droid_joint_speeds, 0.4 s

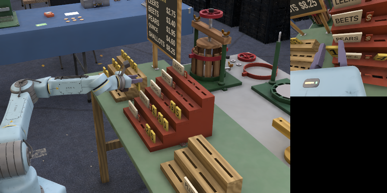R joints -42 85 -97 110 -15 -48 -59, 700 -141 185, 85 -50 -17, -51 -86 0, 33. Torso joints 433. Base. Camera -555 -861 893, 77 42 -48, 47 -88 -3

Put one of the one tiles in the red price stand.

[0.43, -0.12, 0.02, 0.13, 0.32, -0.60, -0.15, 1.00, 0.001, 0.000, 0.000, 0.000]
